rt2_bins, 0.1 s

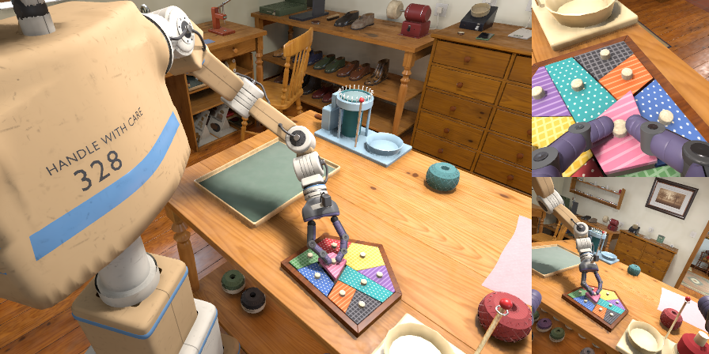R 370 -260 336, 14 99 -7, 95 -11 28, 126, tips 0 -74 146, 0 74 147. L 405 221 51, 42 -69 -59, -85 -52 0, 9, tips 0 13 146, 0 -13 146. Base. Camera 449 -389 724, -26 77 -59, 95 30 -3

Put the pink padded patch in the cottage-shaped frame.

0 128 128 128 128 128 128 0 128 128 128 128 128 128 128 128 127 128 128 127 255 128 128 128 128 128 128 128 128 128
